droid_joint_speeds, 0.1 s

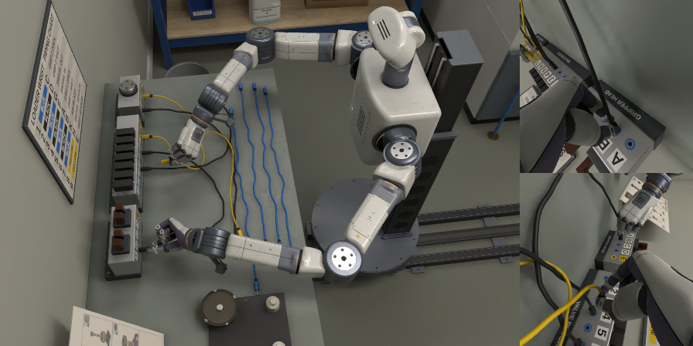R joints 86 18 -79 80 63 -42 -40, 711 60 94, 78 1 -63, -1 100 0, 0, tips 14 37 124, 16 57 126, 6 44 66, -10 42 59, -21 40 54. L joints 76 52 -72 72 99 -34 -122, 778 332 62, 95 12 -28, 0 92 40, 0, tips 14 -35 126, 17 -53 126, 7 -45 63, -10 -43 56, -22 -42 51. Torso joints 519. Base. Camera 532 987 1322, -5 -57 -82, -99 11 -2

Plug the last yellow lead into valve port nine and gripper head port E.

[0.00, 0.01, 0.00, 0.02, -0.01, -0.01, 0.02, 1.00, 0.000, 0.000, 0.000, 0.000, 0.000, 0.000, 0.000, 0.000, 0.000, 0.000, 0.000, 0.000, 0.000, 0.000, 0.000, 0.02, 0.04, 0.00, 0.06, -0.02, -0.01, 0.05, 1.00, 0.002, 0.049, 0.021, -0.005, -0.060, 0.026, 0.000, 0.010, 0.018, 0.002, 0.014, 0.016, 0.000, 0.000, 0.000, 0.000, 0.000, 0.000, 0.00]
